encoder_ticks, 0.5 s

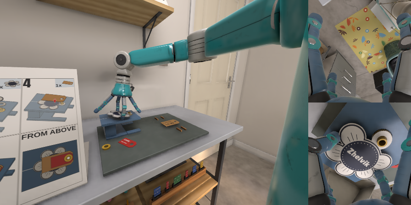R joints 81 58 -79 78 101 -74 -129, 559 -280 912, 5 16 -99, -96 27 0, 77, tips 0 -45 124, 91 0 113, 0 45 123, -91 0 113. L joints 92 80 -51 122 -60 106 -21, 335 278 1127, 0 -1 -100, 0 -100 1, 126, tips 0 73 123, 73 0 123, 0 -73 123, -73 0 123. Torso joints 412. Base. Head -46 13. Camera 142 -67 1060, 68 -70 -22, -71 -70 0
2973,2705,1148,2939,3195,1202,582,77,0,-45,124,91,0,113,0,45,123,-91,0,113,3090,2960,1465,3436,1364,3249,1810,126,0,73,123,73,0,123,0,-73,123,-73,0,123,412,0,0,2048,1529,2195

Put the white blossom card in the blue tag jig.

2971,2707,1148,2940,3194,1204,581,62,0,-44,124,93,0,111,0,43,123,-94,0,111,3090,2960,1465,3436,1364,3249,1810,126,0,73,123,73,0,123,0,-73,123,-73,0,123,412,0,0,2048,1530,2195
